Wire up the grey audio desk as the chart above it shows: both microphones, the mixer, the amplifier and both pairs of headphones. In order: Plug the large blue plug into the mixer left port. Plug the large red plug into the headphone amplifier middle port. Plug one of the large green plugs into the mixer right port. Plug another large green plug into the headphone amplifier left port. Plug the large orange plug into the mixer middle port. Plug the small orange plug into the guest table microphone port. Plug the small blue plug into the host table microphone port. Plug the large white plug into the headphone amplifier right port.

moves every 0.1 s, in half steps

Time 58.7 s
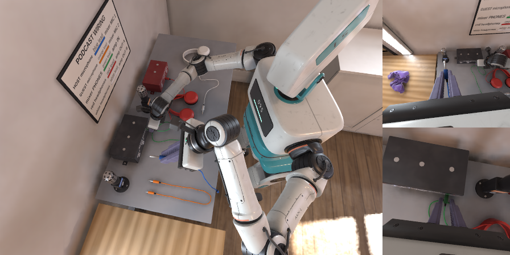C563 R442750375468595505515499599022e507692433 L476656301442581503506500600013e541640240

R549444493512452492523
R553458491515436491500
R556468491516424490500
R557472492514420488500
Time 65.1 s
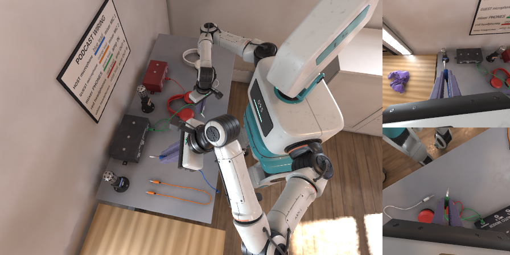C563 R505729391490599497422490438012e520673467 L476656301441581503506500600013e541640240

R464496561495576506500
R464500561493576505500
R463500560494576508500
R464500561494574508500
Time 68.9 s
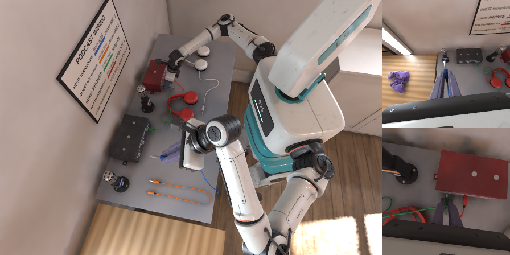C563 R457756450470595506519500598012e541674481 L476656301441581503506500600013e541640240

R467500507
R465502508
hold
R485502503
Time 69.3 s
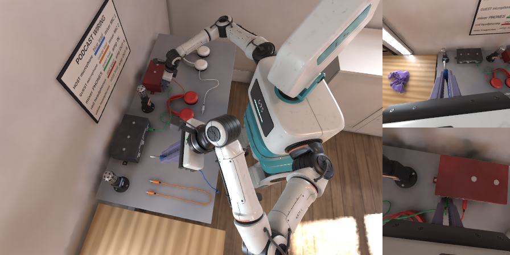C563 R454756450470595506519500598012e539675480 L476656301441581503506500600013e541640240

R494502501
R503502500
hold
R504502498
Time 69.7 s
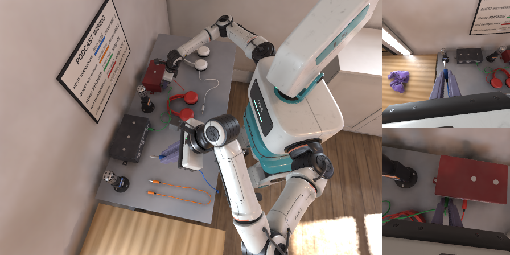C563 R454756450468594507519500598012e540675481 L475656301442581503506500600013e541640240

hold
hold
R504502498500500497510 L500496516500504500500
R506498499 L501490534502508501500
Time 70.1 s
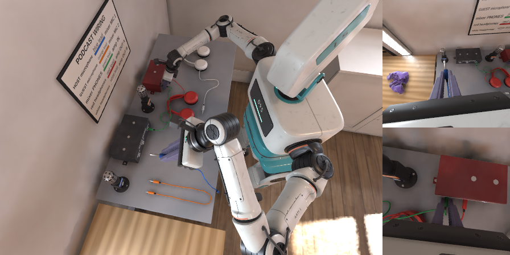C563 R454756450468594507520500598012e540675481 L476655304442581504508500600013e540640241

R507484498 L502484552500512503500
R510464497 L501480570500516503500
R514436496500498500500 L498476583500520503500e472476544
R521422493500494500523 L488480592502522504500e470478550
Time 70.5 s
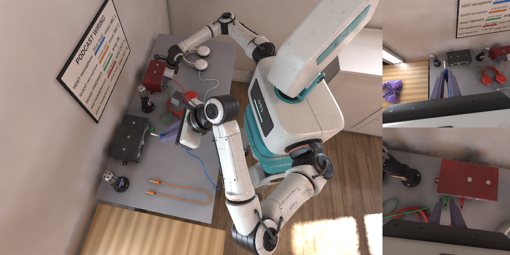C563 R456746450468595506518499598032e542672482 L475651320441580512521500598013e535636249

R527414486504488498500 L469488593502520504500
R534410476507482498500 L454492589502516507500
R540416466510472497500 L438500581502512507500
R544424461512466497500 L427508575502510507500
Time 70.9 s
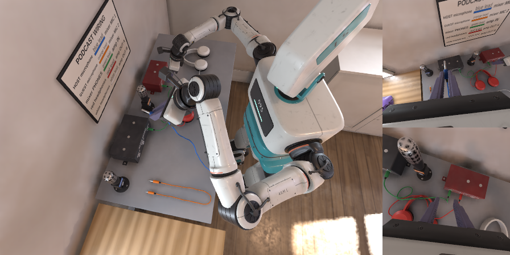C563 R465726444467594507501493600045e546667485 L464650339441578520532500595013e527633262

R541438461512466497500 L421514570503508505500
R536450465511470496500 L424522567503506505500
R527464476508478496500 L442544563502502504500
R518478484505486497500 L467566558500496500500
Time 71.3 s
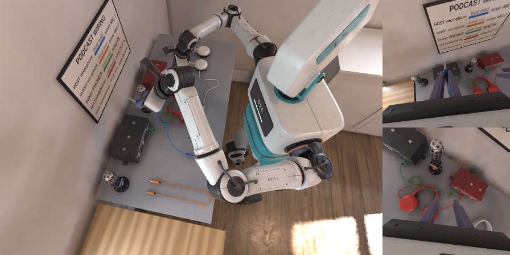C563 R472716437468594508481485597045e546665485 L450658354440577522535500594013e521636276

R507490491 L499580546499490494500
R501498496500498500500 L526590531499486492500
R500500500 L541592520499486489500
L544590515497484488500
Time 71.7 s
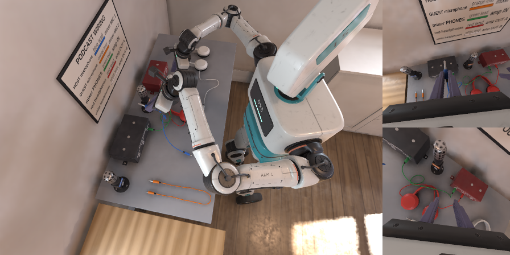C563 R472715437468594508479485597045e545665485 L455677361443581515525499597013e518643282

L545590518497484488500
L543592517497484490500
L538594507497484490500
L531596499496486489500
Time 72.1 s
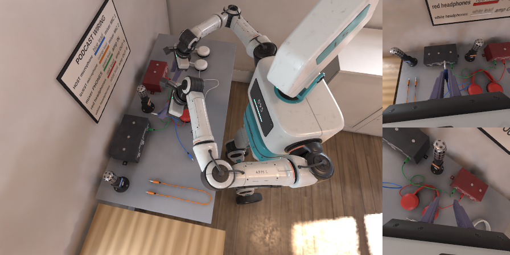C563 R472716437468594508479485597045e545665485 L464698363448585507512500599013e516650286

L521598486497486488500
L508596473500486490500
L497594462499488492500
L488592454499490492500
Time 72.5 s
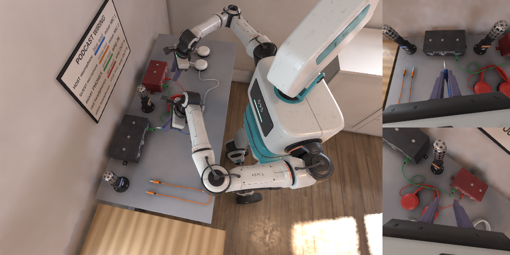C563 R472716437468594508479485597045e545665485 L466720357455589501502500600013e516660284

L483590451501492493500
L478588447501496493500
L471582443499504494500
L464576443499510494500
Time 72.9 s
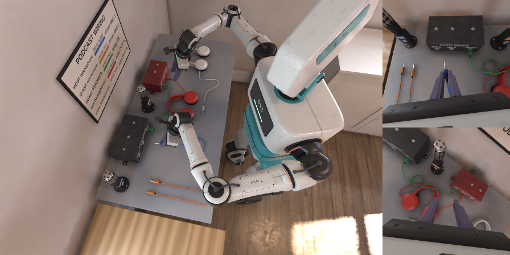C563 R472716437468594508479485597045e545665485 L460739345459591500502500600013e517670277

L455566444500518497500
L449556449500524500500
L449546464500520500500
L454540481500514500500
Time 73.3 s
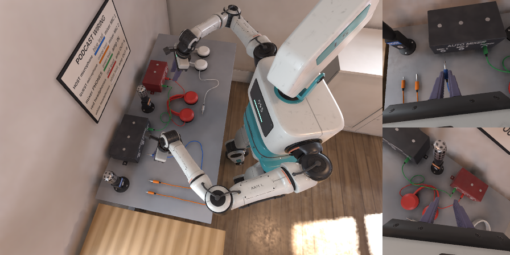C563 R472715436468594508479485597045e545665485 L450750336461592506516500599013e520676272

L464528494
L474518500
L488508503
L496502502
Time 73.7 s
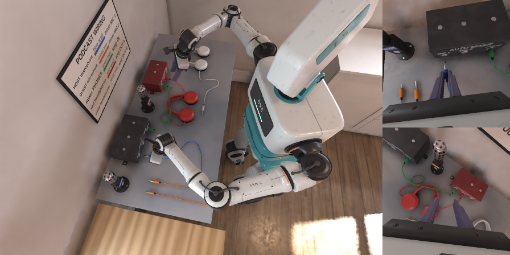C563 R472716437468594508479485597045e545665485 L444755335461592507519500598013e519678275

hold
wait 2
L496502502500502500500
L490504503
L486506504
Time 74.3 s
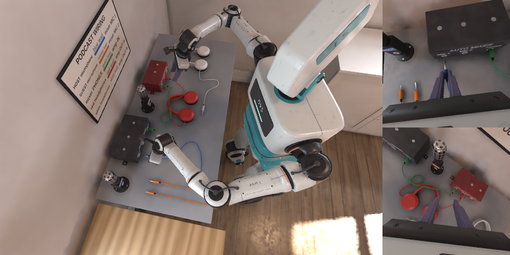C563 R472716437468594508479485597045e545665485 L443755335461592507519500598013e519679276

L485506506
L485504506502500501500
L486502504
L486500502
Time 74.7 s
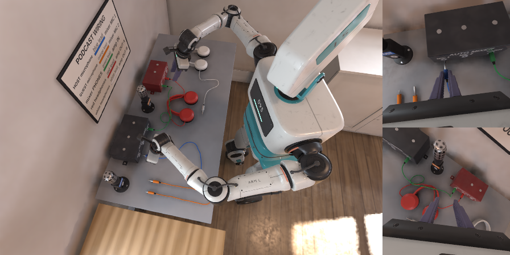C563 R472716437468594508479485597045e545665485 L440756337461592508520500598013e519679280

L486500502
L485500503
L481500505
L477500507
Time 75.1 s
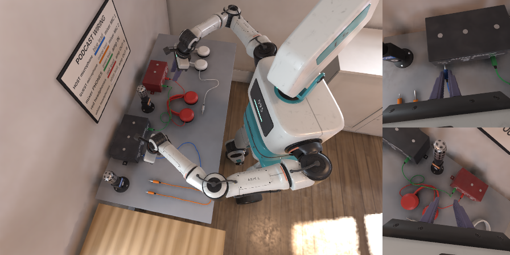C563 R472716437468594508479485597045e545665485 L436756337461592508519500598013e518679283

L472500506
L471500508
L472500506
L472500506
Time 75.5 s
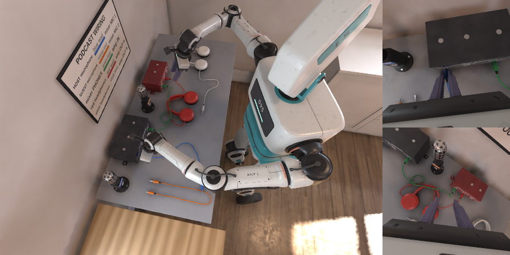C563 R473715436468594508479485597045e545665485 L432756338462592507519500598013e518679290

L481500505501502506500
hold
hold
L493500502502500504500
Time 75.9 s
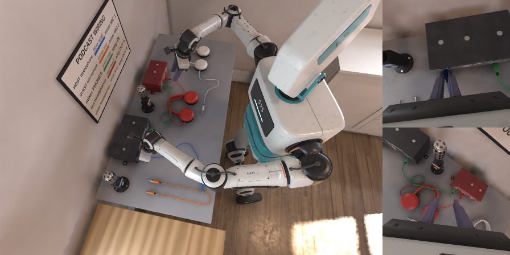C563 R473715436468594508479485597045e545665485 L432756338462592507520500598013e517679291

L502500501
L503500500
L502498501500502500500
L502498501
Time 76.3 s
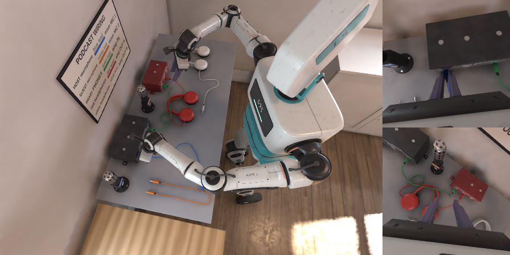C563 R472716437468594508479485597045e545665485 L432756338461592508520500598013e517680289

hold
L502498501500500500510
hold
hold
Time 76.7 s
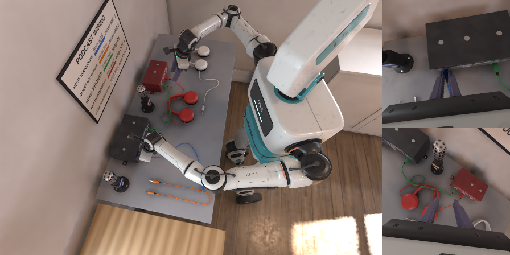C563 R472716437468594508479485597045e545665485 L432756338461592507519500598013e517679289

hold
L502496497
L509484495
L517466491
